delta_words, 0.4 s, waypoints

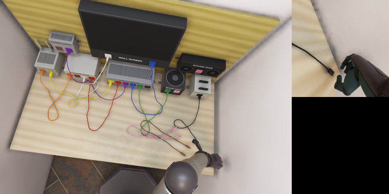R 488 1118 -13, 10 94 -33, 96 0 29, 10, tips 18 29 106, 18 65 108, 6 44 74, -10 40 66, -21 39 59. Base. Camera 1158, 10 94 32, 99 -11 0

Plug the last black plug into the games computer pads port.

R left 2 down 25 away 6 tipnear 25 tipright 7t500500500m500500500r500500500l500500500 B500500500
